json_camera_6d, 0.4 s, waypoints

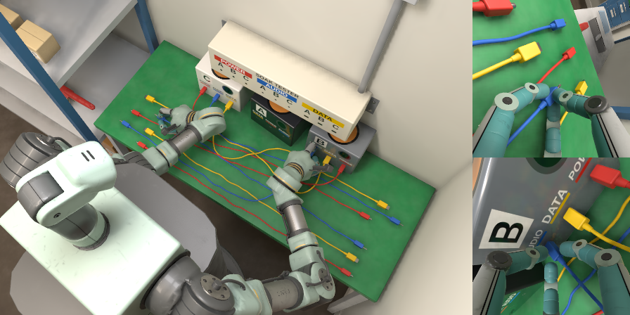R 228 -13 1414, 43 -35 83, -33 80 51, 18, tips 0 -13 145, 19 10 146, -15 8 146. L -243 -132 1530, -72 -11 69, -54 -54 -65, 9, tips 0 10 147, 15 -3 148, -12 -3 147. Base. Camera 1372, -3 -38 -93
{"right": {"position": [0.228, -0.013, 1.414], "rotation": [0.842, 0.491, -0.225, -0.329, 0.797, 0.507], "gripper": 0.018, "thumb": [0.000, -0.013, 0.145], "index": [0.019, 0.010, 0.146], "middle": [-0.015, 0.008, 0.146]}, "left": {"position": [-0.243, -0.132, 1.530], "rotation": [-0.440, 0.836, -0.328, -0.542, -0.538, -0.645], "gripper": 0.009, "thumb": [0.000, 0.010, 0.147], "index": [0.015, -0.003, 0.148], "middle": [-0.012, -0.003, 0.147]}, "base": [0.000, 0.000, 0.000]}

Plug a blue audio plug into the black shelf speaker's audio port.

{"right": {"position": [0.211, 0.004, 1.389], "rotation": [0.842, 0.490, -0.227, -0.327, 0.797, 0.508], "gripper": 0.045, "thumb": [0.000, -0.030, 0.147], "index": [0.027, 0.015, 0.146], "middle": [-0.026, 0.015, 0.147]}, "left": {"position": [-0.245, -0.133, 1.532], "rotation": [-0.439, 0.837, -0.326, -0.543, -0.536, -0.646], "gripper": 0.000, "thumb": [0.000, 0.003, 0.144], "index": [0.001, 0.000, 0.142], "middle": [0.000, 0.000, 0.142]}, "base": [0.000, 0.000, 0.000]}
